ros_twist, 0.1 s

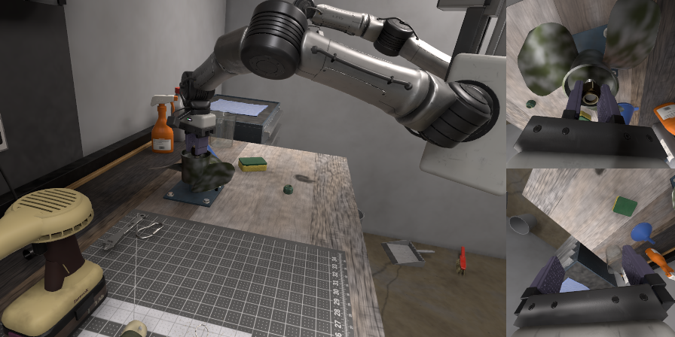R 613 22 379, 0 0 -100, 0 100 0, 94. L 571 463 143, 0 0 -100, 99 16 0, 26. Camera -118 933 438, 64 -66 -38, -69 -72 9

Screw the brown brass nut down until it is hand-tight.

right_twist: {linear: {x: 0.000, y: 0.000, z: 0.000}, angular: {x: 0.00, y: 0.00, z: 0.00}}
right_gripper: {position: 0.094}
left_twist: {linear: {x: 0.002, y: 0.003, z: 0.000}, angular: {x: 0.00, y: 0.00, z: -2.03}}
left_gripper: {position: 0.021}
